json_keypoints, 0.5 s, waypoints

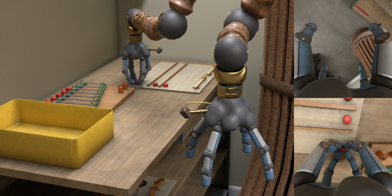R 233 -694 29, 0 0 -100, 100 1 0, 20, tips 0 -19 179, 20 0 179, 1 21 180, -21 0 179. L 477 329 105, 0 0 -100, 44 -90 0, 195, tips 0 110 179, 110 0 179, 0 -110 179, -110 0 179. Base. Camera 1158 1235 653, -43 -85 -32, -89 46 -2
{"right": {"points": [232.5, -693.6, 149.4, 212.7, -694.1, 29.3, 253.1, -693.6, 29.4], "thumb": [0.0, -18.8, 179.2], "index": [19.6, -0.3, 179.3], "middle": [0.6, 21.3, 180.2], "ring": [-20.9, 0.3, 179.3]}, "left": {"points": [477.4, 328.9, 224.6, 524.4, 232.0, 104.7, 429.3, 425.2, 104.6], "thumb": [0.0, 109.7, 178.8], "index": [109.8, 0.0, 178.8], "middle": [0.0, -109.8, 178.8], "ring": [-109.8, 0.0, 178.8]}, "base": [0.0, 0.0, 0.000]}

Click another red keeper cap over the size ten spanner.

{"right": {"points": [231.6, -693.9, 148.3, 220.2, -693.8, 28.3, 241.9, -693.4, 28.2], "thumb": [0.0, -11.2, 176.0], "index": [8.3, -0.2, 174.0], "middle": [0.4, 8.4, 174.0], "ring": [-9.5, 0.3, 174.4]}, "left": {"points": [476.8, 328.8, 224.9, 523.8, 231.9, 105.0, 428.7, 425.1, 104.9]}, "base": [0.0, -0.3, 0.000]}
